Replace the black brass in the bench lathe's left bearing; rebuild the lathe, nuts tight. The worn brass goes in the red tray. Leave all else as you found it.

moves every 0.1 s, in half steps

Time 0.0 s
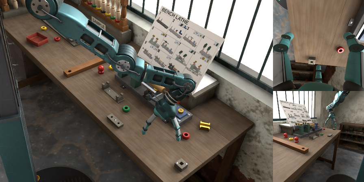C539 R544742491500600500594500534148t500416653i573542653m427542653e498662499

hold
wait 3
B508500497
B522500491
B533500487
B531500487
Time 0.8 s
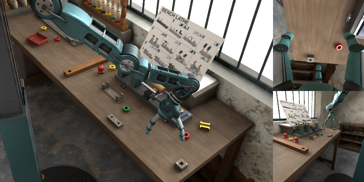C539 R550741490501600500595499532148t500416653i573542653m427542653e506662500

B518500492
hold
hold
hold
hold
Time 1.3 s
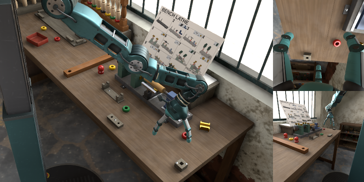C539 R555741490500600500595500531148t500416653i573542653m427542653e510662500

hold
hold
hold
hold
hold
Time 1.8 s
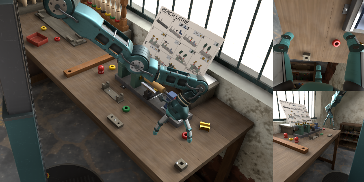C539 R556742490500600500595500531148t500416653i573542653m427542653e510662501

R500492500502490499500t500501500i499500500m501500500
R512490505504480501500t500507500i494497500m506497500
R521482509507468504500t500512500i490494500m510494500
R521476509508458506500t500511500i490494500m510494500
R515470510508452508500t500509500i491495500m509495500
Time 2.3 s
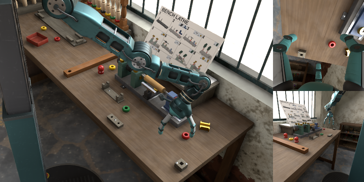C539 R558738491498600504588500548134t500425653i565538653m435538653e513658502

R507466510510450512500t500506500i491495500m509495500
R503460512509450516500t500505500i491495500m509495500
R499460517507450519500t500505500i491495500m509495500
R496464524507452519500t500506500i491495500m509495500
R494468529507452519500t500508500i491495500m509495500
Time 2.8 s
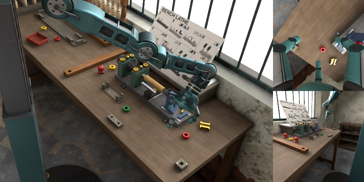C539 R559729495481598508557504582107t500435653i552530653m448530653e518650506

R489476536507450519500t500508500i490494500m510494500
R486486546507450517500t500508500i490494500m510494500
R485494558508450514500t500508500i490494500m510494500
R490500567508450508500t500508500i490494500m510494500
R501500570510450499500t500508500i495497500m505497500
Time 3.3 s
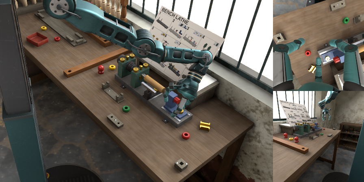C539 R556724509464593501508502600074t500449653i536521653m464521653e514655517

R511500570510450491500t500511500i495497500m505497500
R520500565510452485500t500512500i496498500m504498500
R526500561513454480500t500501499i497498499m503498499
R526504557512454476500t500510497i485491495m515491495
R525510551511456474500t500503500i499500500m501500500
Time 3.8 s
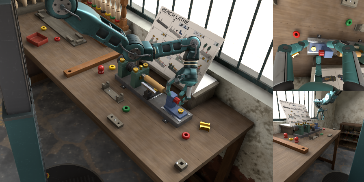C539 R562724526479598496462495593055t500459652i529517652m471517652e504666525

R519516545511458474500
R513518540510460476500t500501501
R508514529505470482500
R505510517503482489500
R502506508502492493500
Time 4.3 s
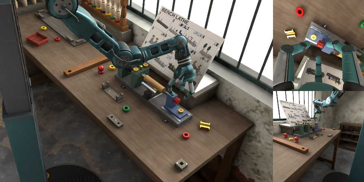C539 R565728536498600499435499576054t500465652i530517653m470517653e494675526

R502504506503496495500
hold
R500500500
hold
hold
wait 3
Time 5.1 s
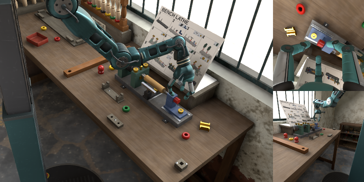C539 R566729536500600500434500575054t500465652i530517653m470517653e493676526

R500514500
R500530500498498501500
R500544500
R501548502500500500500
R500542500
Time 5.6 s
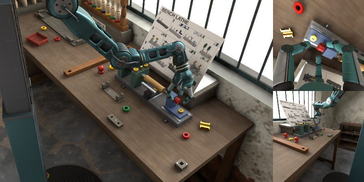C539 R566737536500600500433500575054t500465652i530517653m470517653e493676526

R500528500
R500514500
hold
hold
hold
Rt500505500i495497500m505497500
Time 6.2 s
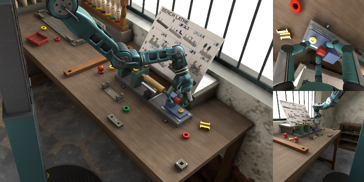C539 R566741536500600500434500575054t500465652i530517653m470517653e493676526

Rt500511500i490494500m510494500
Rt500512500i489494500m511494500
Rt500506500i496498499m504498499
Rt500505498i492496497m508496497
Rt500509496i486492493m514492493
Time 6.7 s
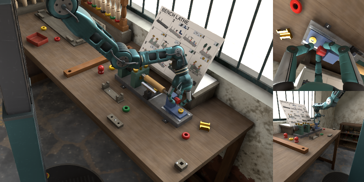C539 R566741536500600500434500575032t500477652i521512652m479512652e493676526

Rt500515493i479488489m521488489
Ri479488489m520488489
hold
Rt500502499
Rt500501500
hold
R503500495
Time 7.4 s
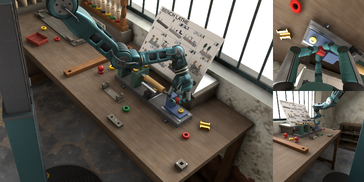C539 R566741536500600500434500575020t500490646i519511651m481511651e493676526

R509500489
R515500485
R514500484
R514498484
R514498484
